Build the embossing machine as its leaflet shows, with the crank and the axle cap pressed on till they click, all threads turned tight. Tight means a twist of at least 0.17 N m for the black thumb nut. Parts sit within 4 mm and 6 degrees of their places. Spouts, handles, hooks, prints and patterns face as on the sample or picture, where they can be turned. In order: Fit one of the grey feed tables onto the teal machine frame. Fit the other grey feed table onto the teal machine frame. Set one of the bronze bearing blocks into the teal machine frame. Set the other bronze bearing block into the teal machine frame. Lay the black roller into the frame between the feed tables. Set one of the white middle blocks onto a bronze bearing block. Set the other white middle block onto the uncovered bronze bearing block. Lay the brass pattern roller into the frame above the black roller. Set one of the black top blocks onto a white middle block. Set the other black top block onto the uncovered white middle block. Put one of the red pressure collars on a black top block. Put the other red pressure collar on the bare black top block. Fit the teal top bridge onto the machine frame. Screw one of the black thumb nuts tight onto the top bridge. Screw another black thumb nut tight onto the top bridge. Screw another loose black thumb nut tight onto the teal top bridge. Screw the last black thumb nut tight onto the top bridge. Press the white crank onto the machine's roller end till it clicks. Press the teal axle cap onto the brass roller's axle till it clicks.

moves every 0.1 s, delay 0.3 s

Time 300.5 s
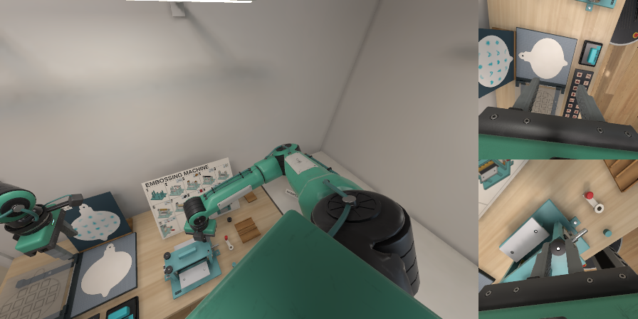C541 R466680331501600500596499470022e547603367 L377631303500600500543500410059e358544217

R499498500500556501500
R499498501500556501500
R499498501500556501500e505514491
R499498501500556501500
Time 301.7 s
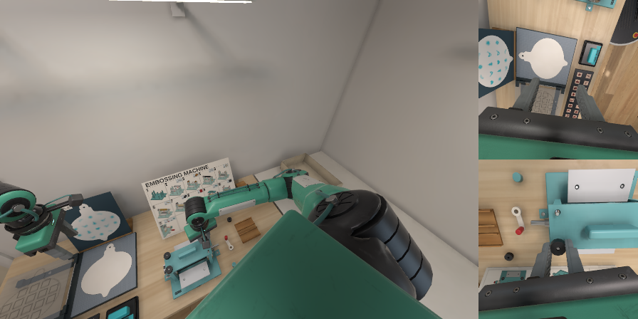C541 R465681331501600500408501460022e555623353 L377631303500600500543500410059e358544218

R499498499500559501500
R498498498500555502500e500519479
R497498498500535501500
R496498498500514501500
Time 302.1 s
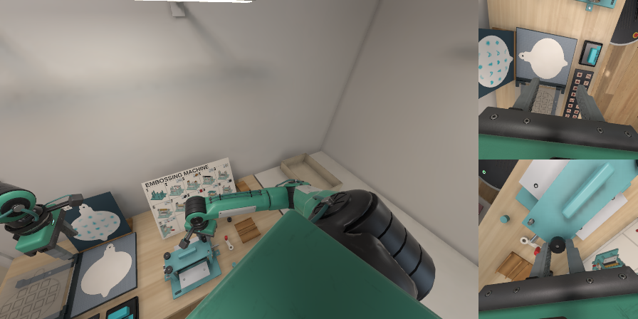C541 R466680331502600500413502549023e556631345 L377631303500600500543500410059e358544217

hold
hold
R495498498500502502510
hold
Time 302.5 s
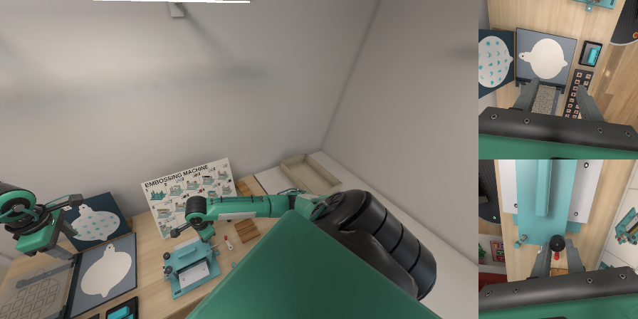C541 R466680331502600500431502573023e556634342 L377631303500600500543500410059e357544217

hold
hold
hold
hold
R500499498500497501500
